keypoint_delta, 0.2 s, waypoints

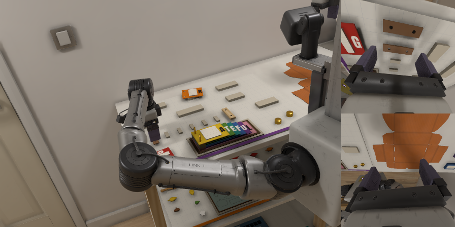R 544 411 1197, 0 100 0, 87 0 48, 94. L -177 629 904, 0 100 0, -30 0 96, 94. Base. Camera 684, -9 53 84, 99 16 0

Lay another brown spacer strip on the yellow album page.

L500504500501500500501500500 B500500500
